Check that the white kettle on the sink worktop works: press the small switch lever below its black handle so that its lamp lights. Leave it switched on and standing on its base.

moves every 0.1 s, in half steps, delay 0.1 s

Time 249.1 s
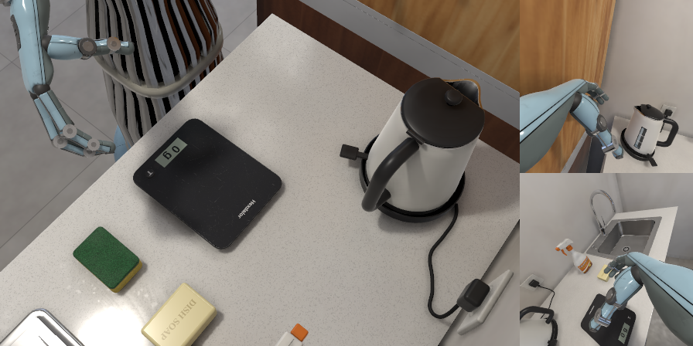C564 R448644350585552505481540410108t516523626i525655627m507655627r489656622l472656603e343598390 L542641428488563423404512524108t516477626i525345627m507345627r489344622l472344603e483657531

hold
Rt507504501i500504499m500501500
Rt536527500i501518492m500513499r500505499
Rt559558483i502532480m499537490r498520493l496505495
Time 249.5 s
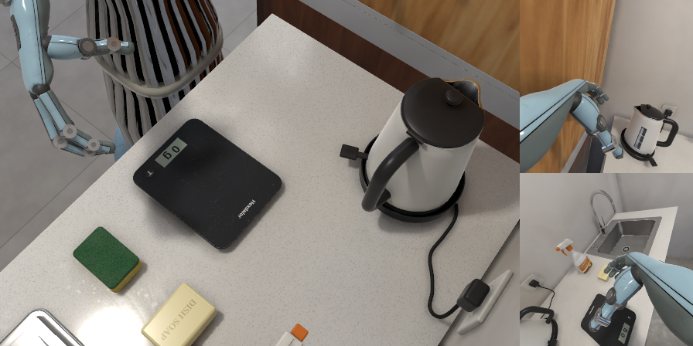C564 R448644350585552505481540410108t517523627i525656627m507655627r489656622l472656603e343598390 L542641428488563423404512524108t516477626i525345627m507345627r489344622l472344603e483657531

Rt554583457i503539468m498545482r495533484l491510489
Rt515587438i503530469m498545468r493537476l486517478
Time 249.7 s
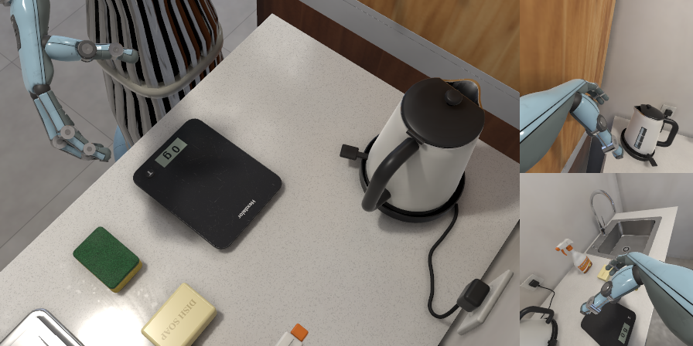C564 R448644350585552505481540410108t552547626i526673619m506671626r488663621l471657602e343598390 L542641428488563423404512524108t516477626i525345627m507345627r489344622l472344603e483657531

Rt484564449m499526476r494529475l487517477
Rt478532474i501506490m500510488r497512486l492508488
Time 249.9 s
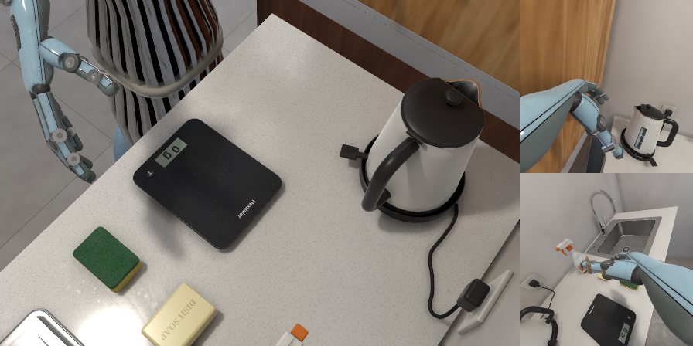C564 R448644350585552505481540410070t581619577i528701593m505710603r483695602l462667591e343598390 L542641428488563423404512524108t516477626i525345627m507345627r489344622l472344603e483657531

Rt485510494i498497505m500499501r499505493l497502496
Rt496494509i491470531m499470527r500488513l499499500
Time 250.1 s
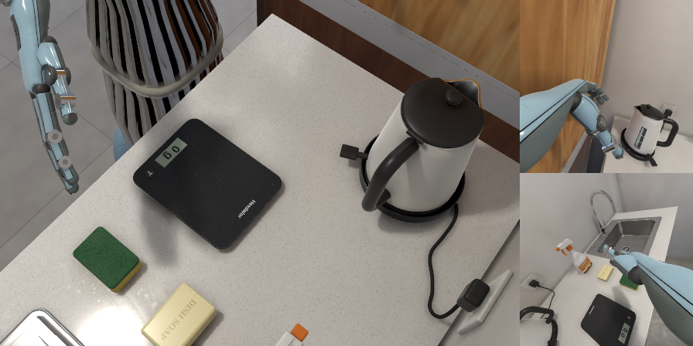C564 R448644350585552505481540410057t566636563i529703589m505715596r481703593l457673582e343598390 L542641428488563423404512524108t516477626i525345627m507345627r489344622l472344603e483657531

Rt494480518i488432544m499403536r503441537l503472524
Rt483465522i492411533m501371500r507381519l514418526
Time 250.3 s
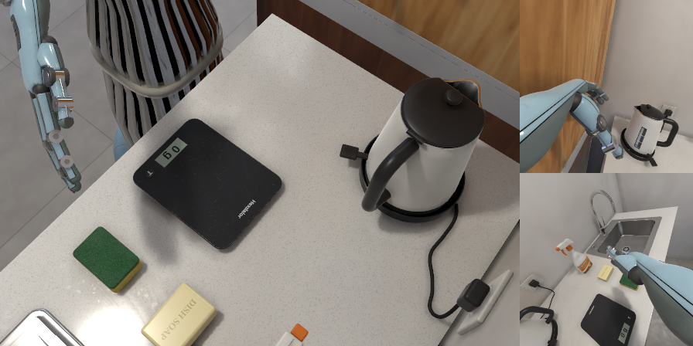C564 R448644350585552505481540410048t561637564i526696599m505708605r481701595l457672583e343598390 L542641428488563423404512524108t516477626i525345627m507345627r489344622l472344603e483657531

Rt468455514i498420509m503393458r509378467l521395491
Rt469462506i501459497m503449454r507424447l516421456
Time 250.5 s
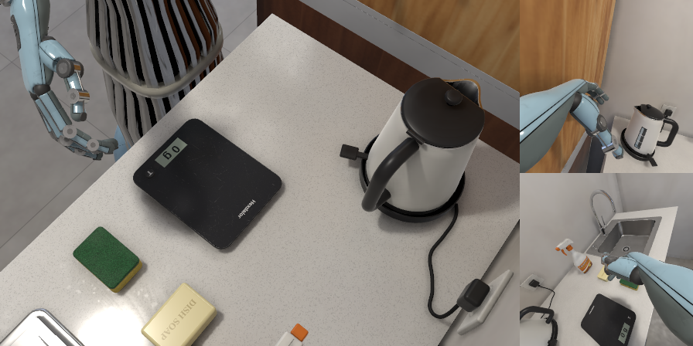C564 R448644350585552505481540410000t556620579i517639632m504621632r483639630l462639609e343598390 L542641428488563423404512524108t516477626i525345627m507345627r489344622l472344603e483657531

Rt480478499i501481496r503477462
Rt491490497i501492498m500498495
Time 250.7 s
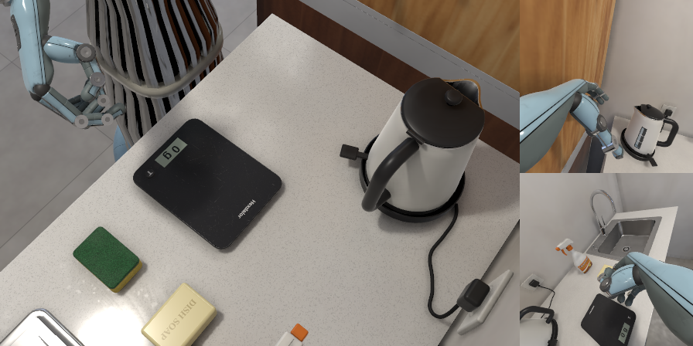C564 R448644350585552505481540410000t533592585i518598630m506573591r490566587l475565585e343598390 L542641428488563423404512524108t516477626i525345627m507345627r489344622l472344603e483657531

Rt496496498i500496499m500499497r500499493l501499494
R508502503496498502500i500496499m500499497l500500498e509490487
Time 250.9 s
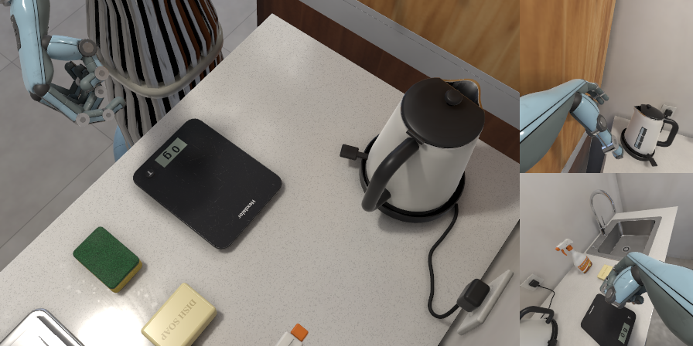C564 R448644350585552505481540410000t525583583i519593628m507570586r490563577l478560565e343598390 L542641428488563423404512524108t516477626i525345627m507345627r489344622l472344603e483657531

R521506506493494504500m500499497e523478469
R535510508487490504500m500499497
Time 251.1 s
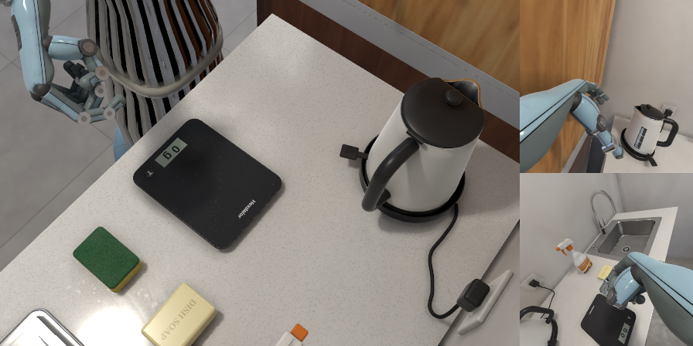C564 R448645350585552505481539410000t524581582i519592628m507570585r490563573l478560563e344597389 L542641428488563423404512524108t516477626i525345627m507345627r489344622l472344603e483657531

R545514509481488507500e531560485
R554516514478486509500e537596498
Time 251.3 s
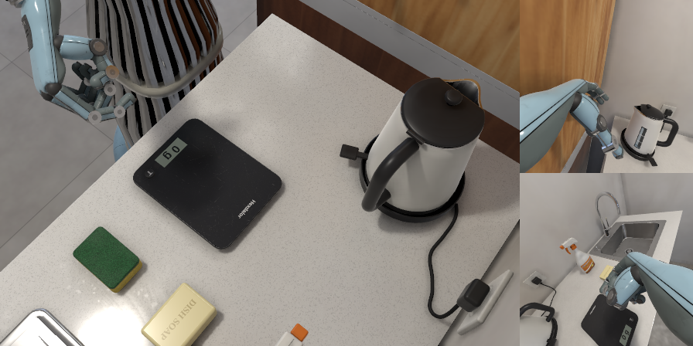C564 R452646351584554505484534407000t523581583i519590628m507569583r490563572l478560563e347597386 L542641428488563423404512524108t516477626i525345627m507345627r489344622l472344603e483657531

R561520519473482509500
R565522519473480509500
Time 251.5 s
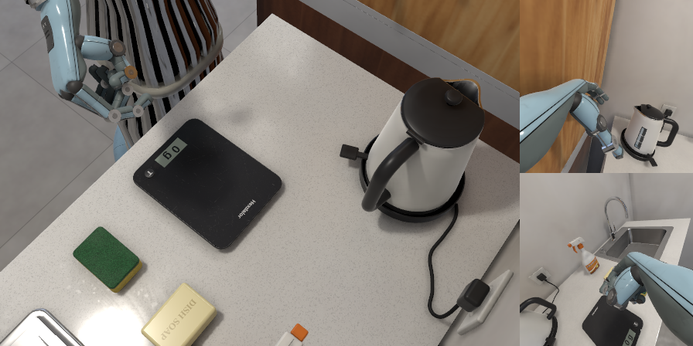C564 R458648352582557505488525404000t523581583i519590628m507569583r490563572l478561563e351608385 L542641428488563424404512524108t516477626i525345627m507345627r489344622l472344603e483657531

R566522517474482510500i501500500m499500499
R563522516474482510500
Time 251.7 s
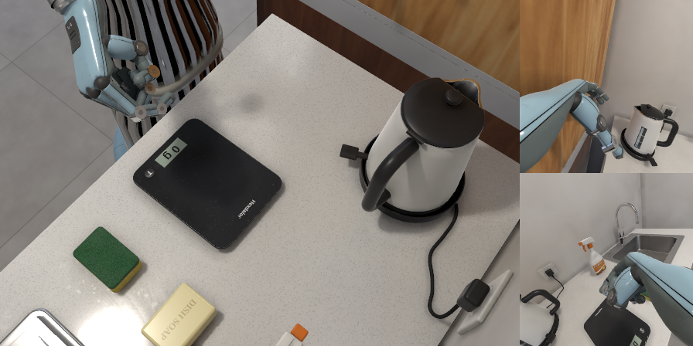C564 R465651355579561505495515401000t523581583i519590628m507569582r490563572l478561563e356616385 L542641428488563424404512524108t516477626i525345627m507345627r489344622l472344603e483657531

R564524518473480509500e550548498
R564524518473480509500e549540496
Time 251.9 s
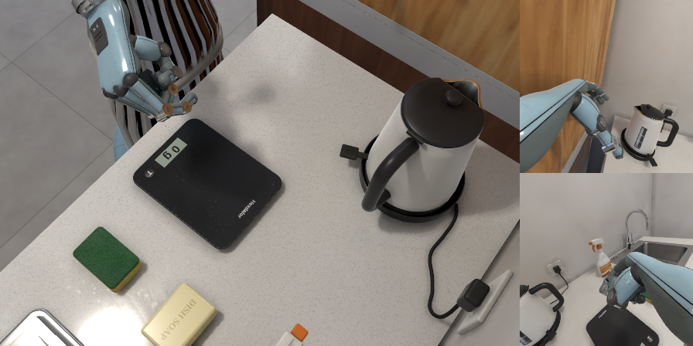C564 R472653356576565503501504400000t523581583i520590628m506569582r490563572l478561563e362623384 L542641428488563424404512524108t516477626i525345627m507345627r489344622l472344603e483657531

R564526518474482510500e550538498
R562526517474482510500e549534501
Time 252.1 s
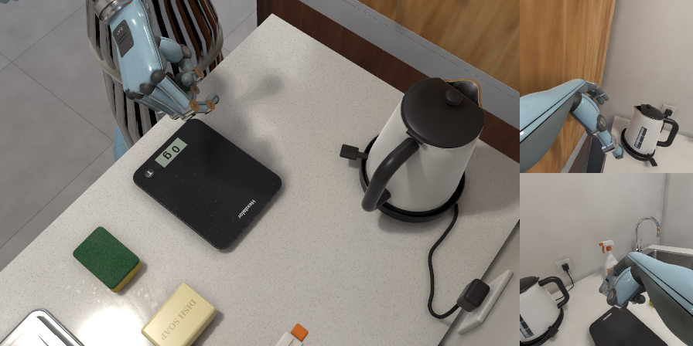C564 R481657359573568502510491401000t523581583i520590628m506569582r490563572l478561563e371630384 L542641428488563423404512524108t516477626i525345627m507345627r489344622l472344603e483657531

R561526515473482509500e547530500
R561528515473482509500i499500500m501500500e547526500
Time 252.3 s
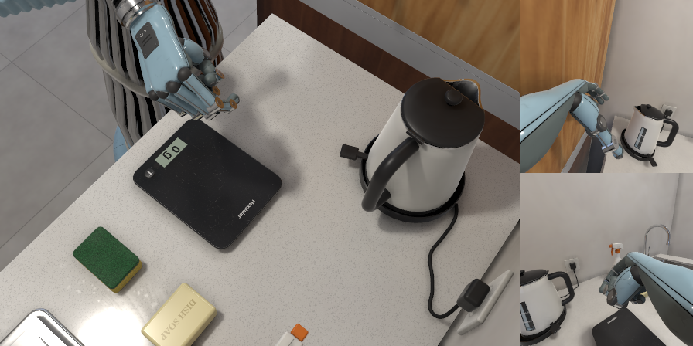C564 R488660360570571499518482403000t523581583i520590628m506569582r490563572l478561563e376634384 L542641428488563423404512524108t516477626i525345627m507345627r489344622l472344603e483657531

R561530515474480510500
R560532513474480510500
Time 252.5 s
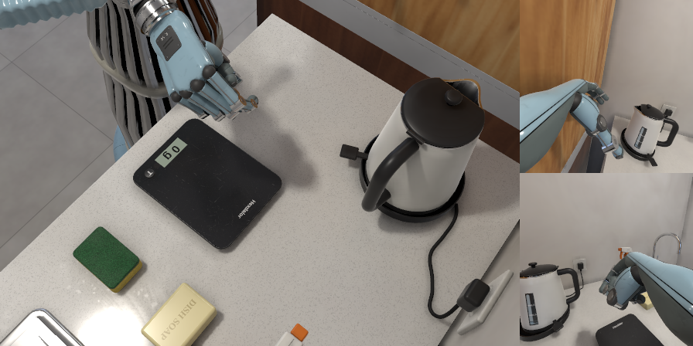C564 R493663361568573497523474406000t523581583i520590628m506569582r490563572l478561563e379635384 L542641428488563423404512524108t516477626i525345627m507345627r489344622l472344603e483657531

R559532511473482509500
R559534511473482509500
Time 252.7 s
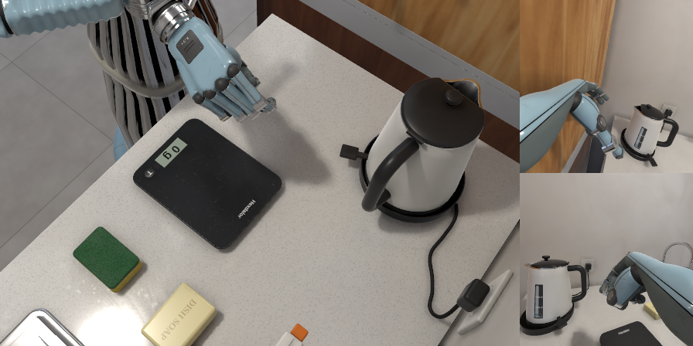C564 R500666363565575494531466411000t523581583i519590628m507569582r490563572l478561563e384637384 L542641428488563423404512524108t516477626i525345627m507345627r489344622l472344603e483657531

R559536511474482510500e550512498
R555538509474482510500e550508498
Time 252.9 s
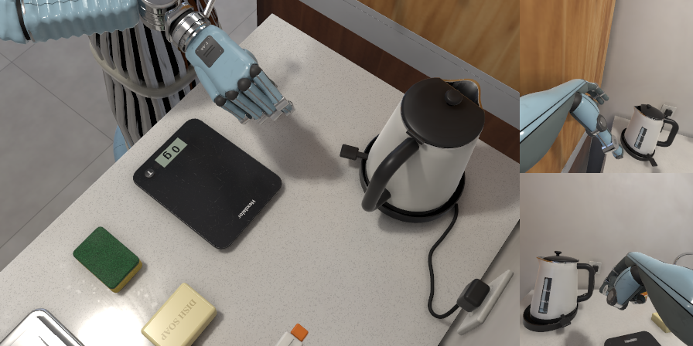C564 R506670364563577490539458418000t523581583i519590628m507569582r490563572l478561563e389640385 L542641428488563423404512524108t516477626i525345627m507345627r489344622l472344603e483657531

R554540507474482510500e547508501
R552544506474482510500e548510503
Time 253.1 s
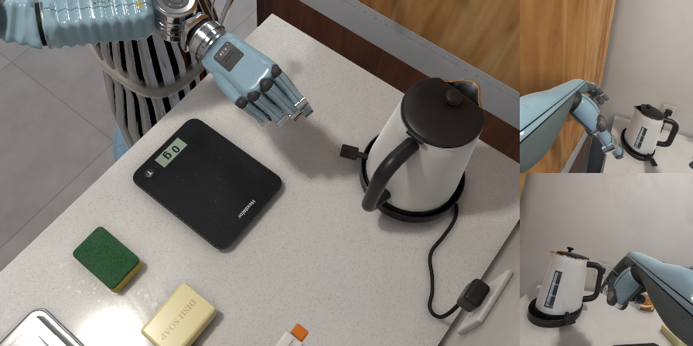C564 R513674365561578487546451426000t523581583i519590628m507569582r490563572l478561563e395641385 L542641428488563423404512524108t516477626i525345627m507345627r489344622l472344603e483657531

R551546504474482510500e549508505
R546544502476484510500e547506506
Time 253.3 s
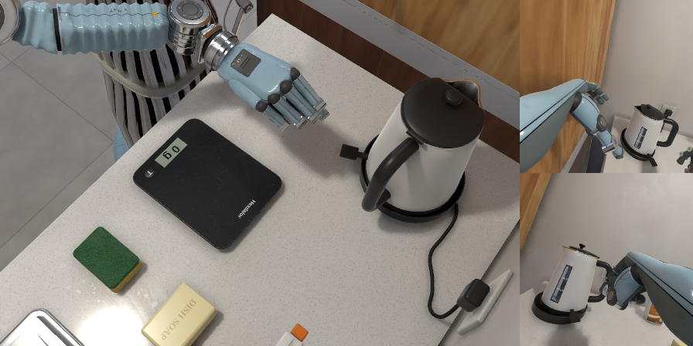C564 R520681366558579481555445437000t523581583i519590628m507569582r490563572l478561563e404642385 L542641428488563424404512524108t516477626i525345627m507345627r489344622l472344603e483657531

R538542500479486508500
R530538497483488506500
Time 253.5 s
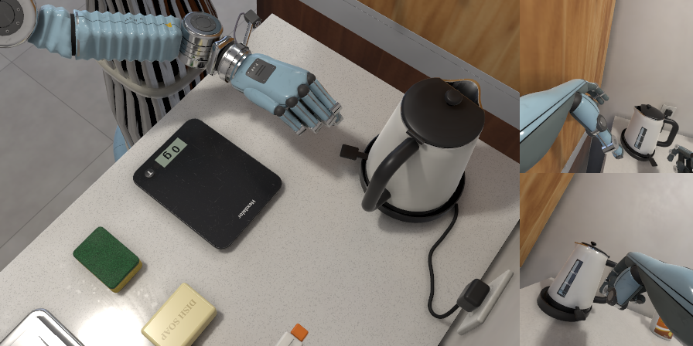C564 R524684366557579478559442444000t523581583i519590628m507569582r490563572l478561563e406643386 L542641428488563423404512524108t516477626i525345627m507345627r489344622l472344603e483657531

R522534496487490506500
R518528496493494504500
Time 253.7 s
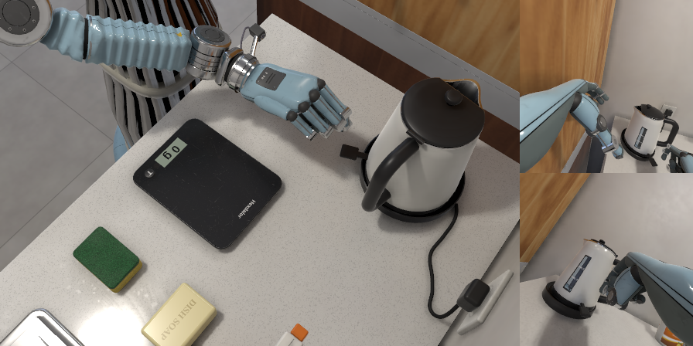C564 R528689366556579475563440451000t523581583i519590628m507569582r490563572l478561563e411643387 L542641428488563423404512524108t516477626i525345627m507345627r489344622l472344603e483657531

R511524495
R507516496
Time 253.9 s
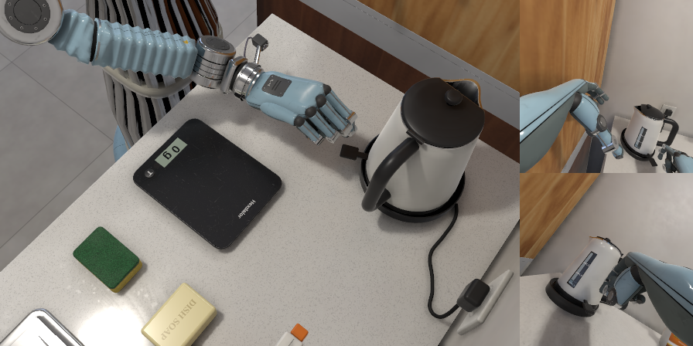C564 R530692365556579474565439455000t523581583i519590628m507569582r490563572l478561563e414644387 L542641428488563423404512524108t516477626i525345627m507345627r489344622l472344603e483657531

hold
hold
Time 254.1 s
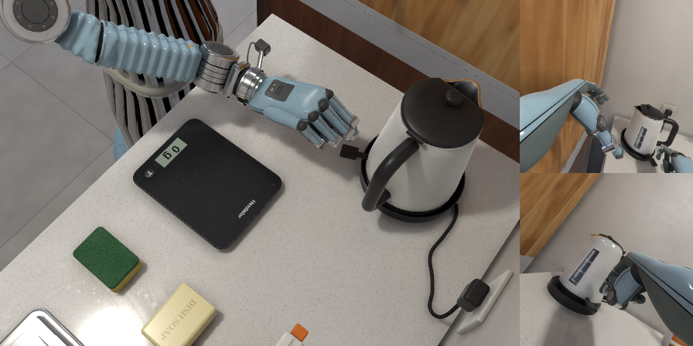C564 R531694365556579474565439455000t523581583i519590628m507569582r490563572l478561563e416644388 L542641428488563423404512524108t516477626i525345627m507345627r489344622l472344603e483657531

R498502501
R502514499
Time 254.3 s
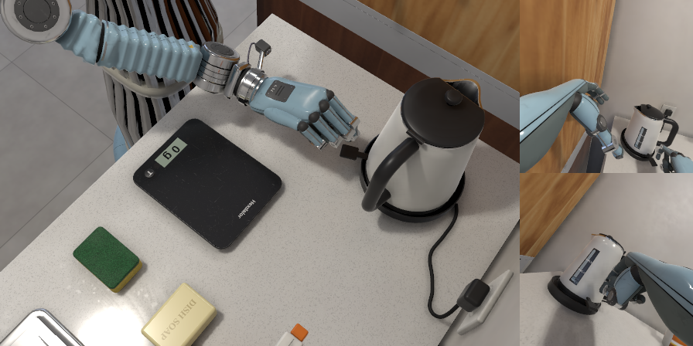C564 R531694365556579474565439455000t523581583i519590628m507569582r490563572l478561563e416644388 L542641428488563423404512524108t516477626i525345627m507345627r489344622l472344603e483657531

R505528497
R505534496
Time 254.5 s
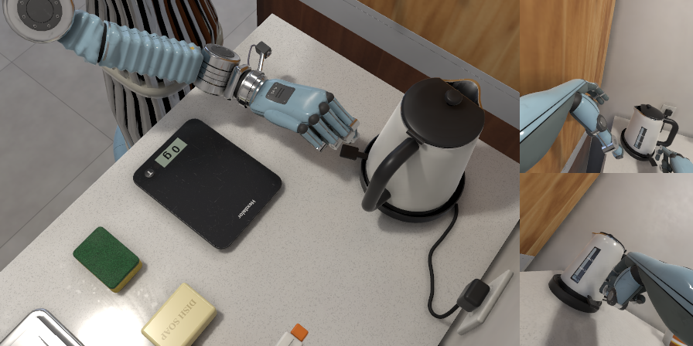C564 R531696364556579474565439455000t523581583i519590628m507569582r490563572l478561563e416644389 L542641428488563423404512524108t516477626i525345627m507345627r489344622l472344603e483657531

R505534496
R503526496
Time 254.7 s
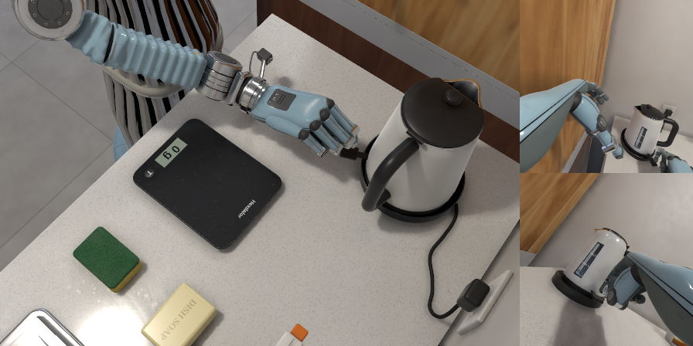C564 R532700364556579474565439455000t523581583i519590628m507569582r490563572l478561563e419645391 L542641428488563423404512524108t516477626i525345627m507345627r489344622l472344603e483657531

R500520500
R498518501
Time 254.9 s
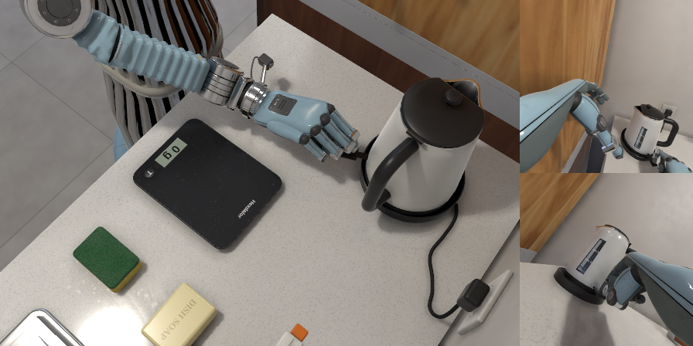C564 R532702364556579474565439455000t523581583i519590628m507569582r490563572l478561563e422646392 L542641428488563423404512524108t516477626i525345627m507345627r489344622l472344603e483657531

R500518500
Rm499500500
